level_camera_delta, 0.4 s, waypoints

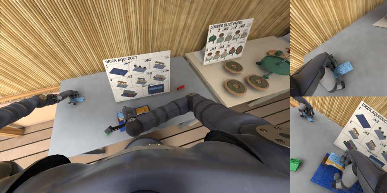R -115 588 185, -14 99 0, -27 -4 96, 23, tips 16 19 106, 18 71 99, 6 44 74, -10 40 66, -22 40 59. L -515 650 349, 24 97 1, 5 0 -100, 16, tips 17 -25 107, 17 -67 108, 6 -44 66, -10 -40 59, -21 -40 54. Base. Head -8 60. Camera 1388, 0 86 50, 100 0 0

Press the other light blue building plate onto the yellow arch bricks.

R502525495496499497503t500500500i497506513m500500500r500500500l501499501 L499502501500500500485t500497498i501506498m500499499r499498499l500500499 B500500500 E500500
